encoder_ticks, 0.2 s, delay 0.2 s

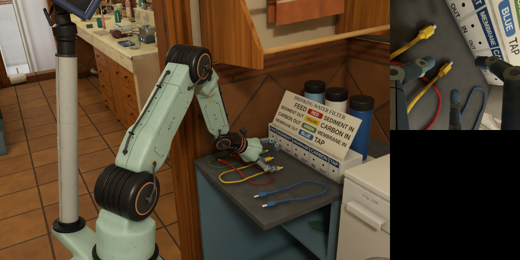R joints -15 33 111 49 -37 35, 611 59 780, 78 -24 -58, 2 -91 41, 69, tips 0 -43 147, 36 21 146, -37 21 146. Torso joints 137. Base. Camera -432 -716 1487, 60 69 -41, 73 -68 -7
1880,2424,3311,2608,1623,2443,69,0,-43,147,36,21,146,-37,21,146,137,0,0,2048

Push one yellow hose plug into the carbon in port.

1880,2425,3312,2603,1621,2447,43,0,-26,147,27,15,148,-26,15,148,137,0,0,2048
